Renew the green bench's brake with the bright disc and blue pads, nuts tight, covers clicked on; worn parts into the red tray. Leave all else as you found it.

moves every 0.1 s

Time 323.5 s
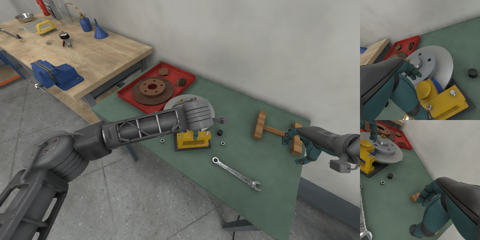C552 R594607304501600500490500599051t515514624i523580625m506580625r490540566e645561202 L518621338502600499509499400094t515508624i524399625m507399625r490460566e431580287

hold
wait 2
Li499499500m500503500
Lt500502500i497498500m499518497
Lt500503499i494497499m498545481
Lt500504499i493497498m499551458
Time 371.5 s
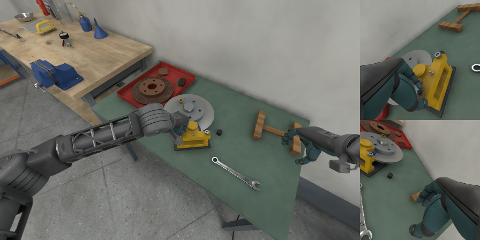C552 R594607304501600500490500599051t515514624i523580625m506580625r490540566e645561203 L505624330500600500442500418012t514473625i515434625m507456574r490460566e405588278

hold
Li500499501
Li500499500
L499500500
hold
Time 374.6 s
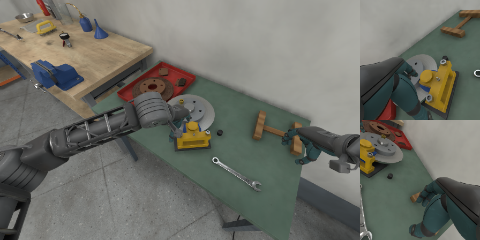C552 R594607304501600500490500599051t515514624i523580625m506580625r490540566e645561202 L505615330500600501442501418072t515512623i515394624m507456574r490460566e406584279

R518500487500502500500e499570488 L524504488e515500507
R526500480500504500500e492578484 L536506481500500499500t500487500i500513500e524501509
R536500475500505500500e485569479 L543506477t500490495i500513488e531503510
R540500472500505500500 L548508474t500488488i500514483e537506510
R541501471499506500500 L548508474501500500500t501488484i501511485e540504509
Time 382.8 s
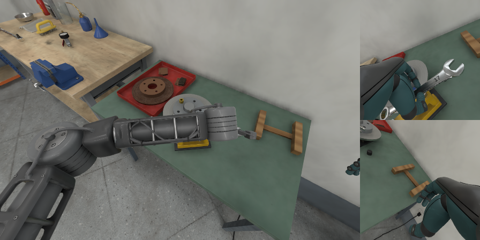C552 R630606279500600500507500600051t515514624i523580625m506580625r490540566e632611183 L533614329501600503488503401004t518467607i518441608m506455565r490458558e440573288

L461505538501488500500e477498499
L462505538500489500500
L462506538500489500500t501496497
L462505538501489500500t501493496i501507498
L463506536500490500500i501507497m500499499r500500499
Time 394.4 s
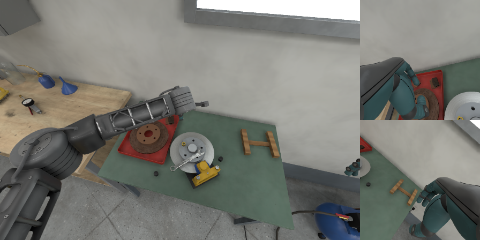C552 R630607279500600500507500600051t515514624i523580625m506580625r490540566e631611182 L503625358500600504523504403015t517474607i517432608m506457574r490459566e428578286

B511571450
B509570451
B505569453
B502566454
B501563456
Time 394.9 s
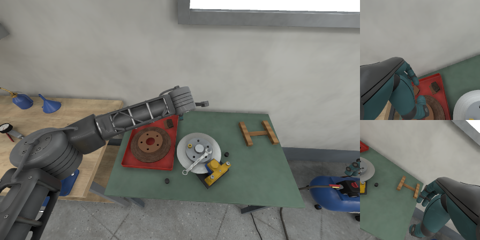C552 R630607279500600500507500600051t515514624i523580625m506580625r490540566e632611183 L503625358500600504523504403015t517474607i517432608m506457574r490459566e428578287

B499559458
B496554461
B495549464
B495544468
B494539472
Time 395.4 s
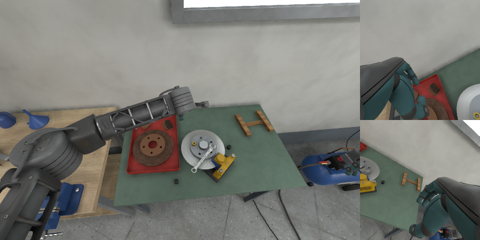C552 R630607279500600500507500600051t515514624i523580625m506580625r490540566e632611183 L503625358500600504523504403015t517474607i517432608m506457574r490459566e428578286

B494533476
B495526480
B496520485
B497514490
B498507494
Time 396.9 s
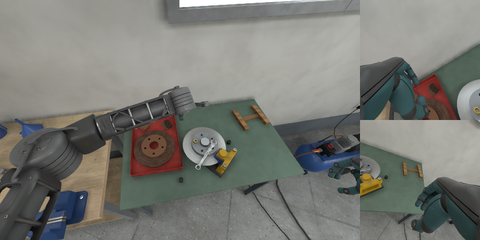C552 R621615283489599489529513595026t515526624i524567626m506567625r490540566e634607186 L503625358500600504523504403015t517474607i517432608m506457574r490459566e428578286

R467530517487525511500t500508500i500495500m500495500
R468530517488525511500t500503500i500495500m500495500
R473526513490521509500i500498500m500499500e514468522
R478521510492517507500t501509497i499494498m500495498r500500498e513464519
R481519509492516506500t500505499i500497499m500497499r500500499e509471521
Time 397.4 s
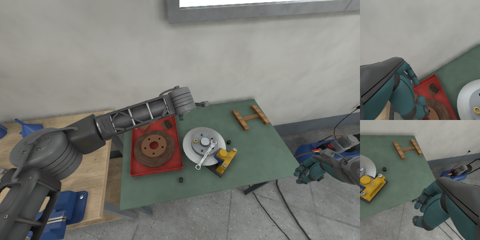C552 R605628290467592478558538572010t515535623i523560625m506561624r490540565e642591198 L503625358500600504523504403015t517474607i517432608m506457574r490459566e428578286

R482520509492517507500t501511497i499494498m500494498r500501498e500500522
R478522510492518508500t501514495i499493498m499493497r500500497e490529525
R474525511491519509500t500495501i501503501m500502501r500500501
R471527513490521510500t499490503
R468531514490523511500r500500503
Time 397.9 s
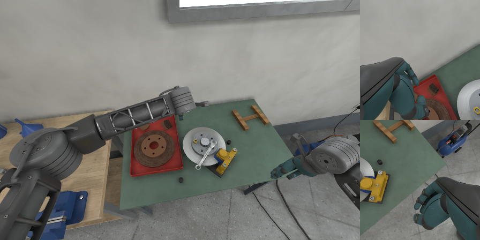C552 R591641296444580479570559539010t515535623i524560625m506560625r490540565e637603212 L503625358500600504523504403015t517474607i517432608m506457574r490459566e428578286

R466533514492525513500m500502501
R465534513496526514500
R466534512500526515500
R466534511503526516500
R466533511505525516500
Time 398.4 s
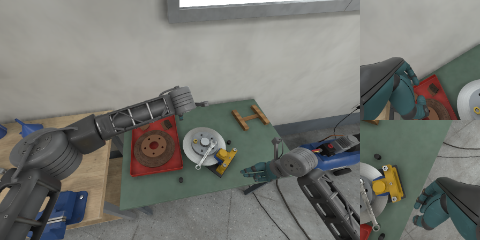C552 R571659304420560509560580504013t515533624i524561625m506561625r490540566e625621213 L503625358500600504523504403015t517474607i517432608m506457574r490459566e428578286

R466533511506525516500
R465533511506526516500
R465533510506526516500
R465533511506525515500
R464533511506525515500
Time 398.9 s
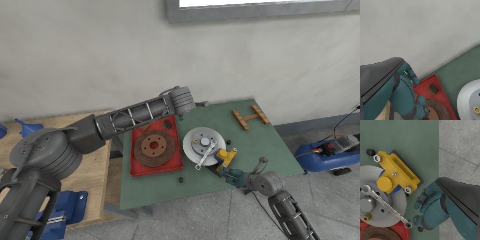C552 R552675312421532553532594491013t515533624i524561625m506561625r490540566e608637202 L503625358500600504523504403015t517474607i517432608m506457574r490459566e428578287

R463533512506526516500
R463532511506525515500
R471529509505520512500
R481525506503513508500
R491516503502507504500
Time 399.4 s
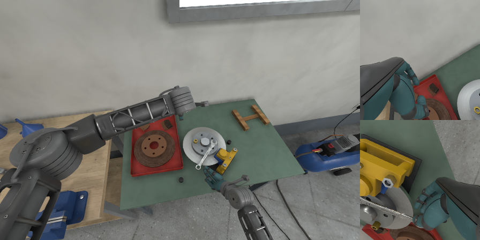C552 R538690317440511580506599491013t515533624i524561625m506561625r490540566e584648194 L503625358500600504523504403015t517474607i517432608m506457574r490459566e428578286

Re496501500
hold
hold
R500499502500501500500
R500499504
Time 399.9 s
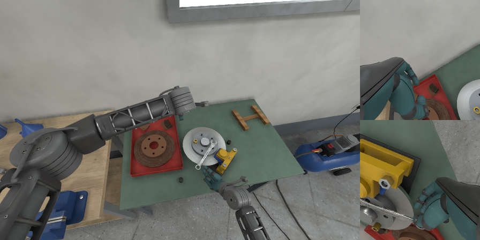C552 R537690318442510581506600492013t515533624i524561625m506561625r490540566e582648194 L503625358500600504523504403015t517474607i517432608m506457574r490459566e428578286

R495499510500501500500
R490499516
R488498517
R490497514
R495498508
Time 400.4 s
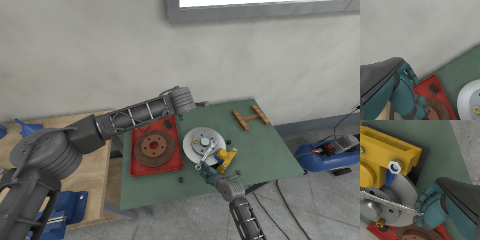C552 R533689325442510581506600492013t515533624i524561625m506561625r490540566e577649200 L503625358500600504523504403015t517474607i517432608m506457574r490459566e428578286

hold
hold
Rt500504500i500496500m500495500
hold
Rt500504500i500495500m500495500
Rt500504500i500495500m500501500
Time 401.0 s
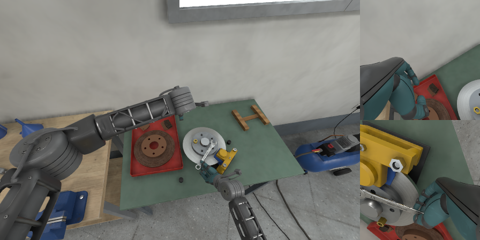C552 R532689325443510581506599492006t515536624i524557625m506557626r490540566e577649201 L503625358500600504523504403015t517474607i517432608m506457574r490459566e428578286

Ri500495500
Rt500504500i499500500
Rt501507497i498495498m500495498
Rt503525488i496485493m499486493r500500497
Rt506539476i495476488m498479488
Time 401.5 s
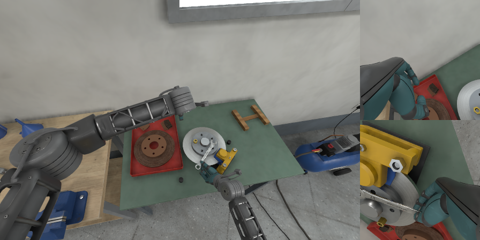C552 R533689325443510581506599492000t515540623i524556626m506556625r490540566e577649201 L503625358500600504523504403015t517474607i517432608m506457574r490459566e428578286

Rt507542472i494474486m498478487r500500497
Rr500500497
Rr500500497
Rr500500497
Rr500501497
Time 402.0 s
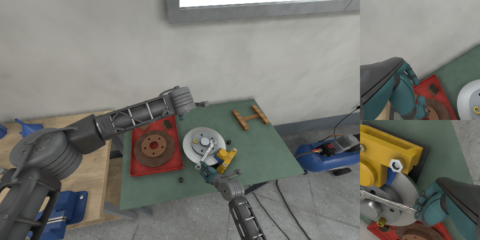C552 R532689325443510581506599492000t516542623i524555625m507555624r490540560e577649201 L503625358500600504523504403015t517474607i517432608m506457574r490459566e428578286

hold
R500498500r500501497
R500486500
R500472500
R501460501500498500500r500501499e508499501
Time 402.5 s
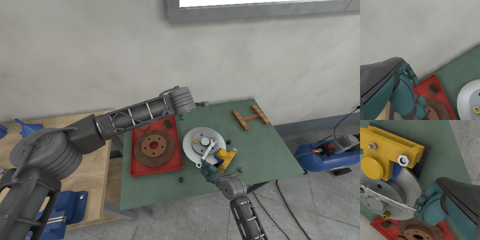C552 R532681325442510581505599491000t516542623i524555625m506555624r490542556e577649200 L503625358500600504523504403015t517474607i517432608m506457574r490459566e428578286

R503455498501496500500e516497503
R516468485503490499500e531493492
R528487471504485500500e545487480
R535499463504482500500
R536502463504482501500
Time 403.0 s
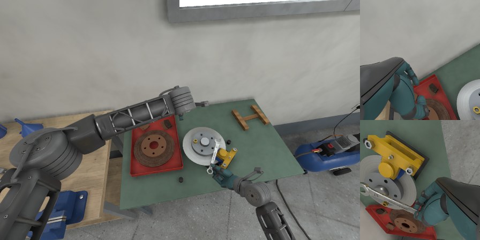C552 R544670312425507566507600498000t516541623i524555625m506554624r490542556e595644194 L503625358500600504522504403015t517474607i517432608m506457574r490459566e428578287

R535503463504482501500
R535503463505482501500t505541473m498481488r500501500
R536503463505482501500
R535503464504483502500
R534502463504483502500
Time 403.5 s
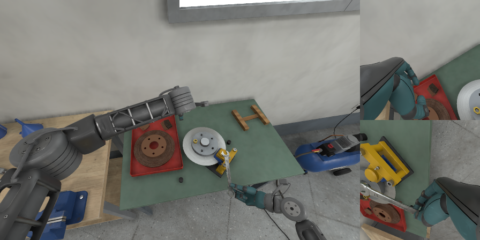C552 R563672291408501539504600507000t516541623i524555625m506554624r490543556e614631182 L503625358500600504522504403015t517474607i517432608m506457574r490459566e428578286

R534503463504482502500
R533506465504482502500
R530510469504483502500
R518518480503487502500
R506524493502493501500
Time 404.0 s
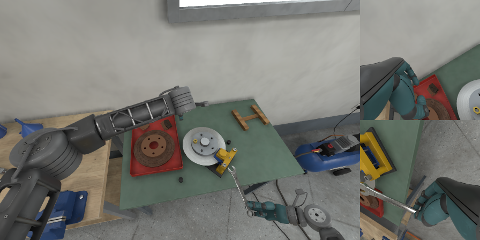C552 R577678275401497512498599513000t516541623i524555625m506554624r490543556e619625179 L503625358500600504522504403015t517474607i517432608m506457574r490459566e428578287

R499517500501497500500
Rt504540473
hold
hold
R500501502499501496500
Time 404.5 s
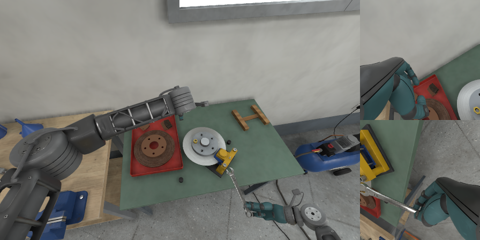C552 R577681275401498510499599513000t516541623i524555625m506554624r490543556e618626180 L503625358500600504523504403015t517474607i517432608m506457574r490459566e428578286

R500502503498501493500
R500502503497501492500
R500502503497501492500
R500501502498501495500
hold
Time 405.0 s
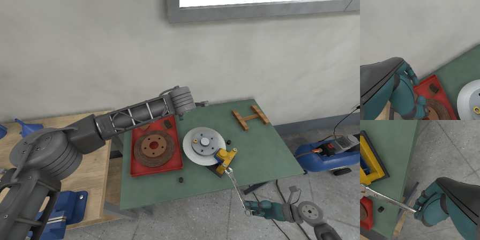C552 R577683276401510512511599508000t516541623i524555625m506554624r490543556e621624181 L503625358500600504523504403015t517474607i517432608m506457574r490459566e428578286

R500500500
R500500500501500500500
hold
hold
R499500502
R498501504500501500500t503540474m498481489
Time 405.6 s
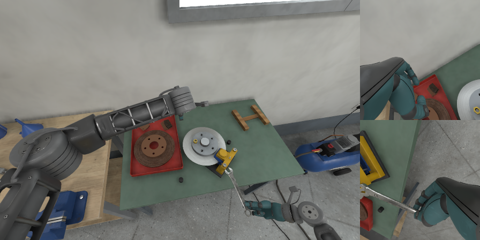C552 R576683277401510512511599509000t516541623i524555625m506554624r490543556e621624181 L503625358500600504523504403015t517474607i517432608m506457574r490459566e428578286

R497502505
R497502505
R498501505500500500500
R498501505
R498501505
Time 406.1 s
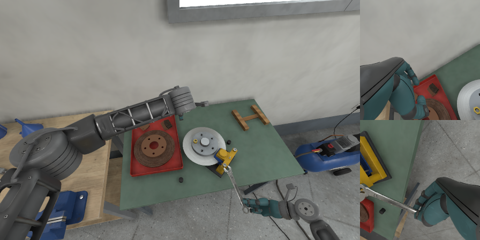C552 R575684279401510513511599508000t516542623i524555625m507555624r490543556e620625184 L503625358500600504523504403015t517474607i517432608m506457574r490459566e428578286

R499501505500499500500
R501500505500498500500
R503499504500498500500
R504499504500497500500
R505499504501496500500
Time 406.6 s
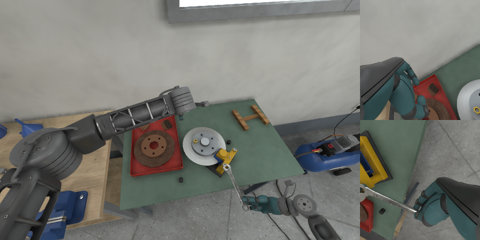C552 R576684281401511509511599508000t516542623i524555625m507555624r490543556e620626187 L503625358500600504523504403015t517474607i517432608m506457574r490459566e428578287

R504499504501496500500
R504500504500497500500
R503500504500498500500
R502500505500498500500
R499501505
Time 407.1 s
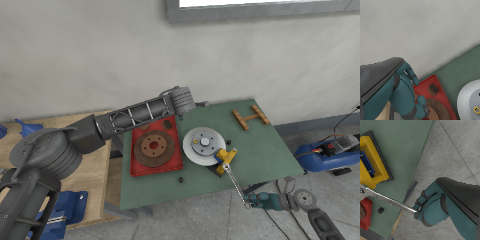C552 R578684283401511504511599509000t516542623i524555625m507554624r490543556e621627192 L503625358500600504523504403015t517474607i517432608m506457574r490459566e428578286

R497500505501500500500
R496500504
R497500504
R498500503
hold
